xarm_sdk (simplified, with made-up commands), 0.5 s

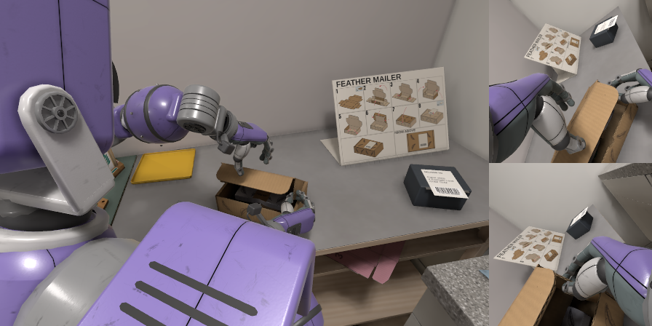R 533 -123 96, 92 35 -16, 34 -93 -9, 0, tips 15 40 124, 24 54 125, 8 55 125, -10 43 56. L 503 -21 196, 15 10 -98, -87 49 -9, 57, tips 15 -11 125, 23 -83 126, 7 -83 125, -10 -40 66. Base. Camera 45 -249 558, 72 40 -57, 44 -90 -7
right.set_servo_cartesian([533.2, -123.2, 96.2, -150.9, -79.2, -8.5])
right.set_gripper_position(0)
right.move_thumb(15.5, 40.1, 124.1)
right.move_index(23.7, 54.2, 125.4)
right.move_middle(7.5, 55.4, 125.1)
right.move_ring(-10.1, 43.3, 55.6)
left.set_servo_cartesian([502.9, -20.7, 195.7, -175.0, 9.2, -118.4])
left.set_gripper_position(504)
left.move_thumb(14.5, -10.9, 124.9)
left.move_index(23.4, -82.9, 125.8)
left.move_middle(6.7, -82.7, 125.3)
left.move_ring(-9.9, -39.9, 66.0)
base.move(0.0, 0.0, 0.0)

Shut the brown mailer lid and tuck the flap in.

right.set_servo_cartesian([533.7, -122.8, 95.6, -150.8, -79.0, -8.3])
right.move_thumb(19.0, 52.0, 119.9)
right.move_index(23.0, 51.3, 124.5)
right.move_middle(6.0, 47.1, 121.0)
left.set_servo_cartesian([510.6, -32.9, 163.5, -175.5, 9.9, -118.6])
left.move_thumb(14.6, -11.0, 124.9)
left.move_index(23.4, -83.1, 125.8)
left.move_ring(-9.9, -39.9, 65.8)
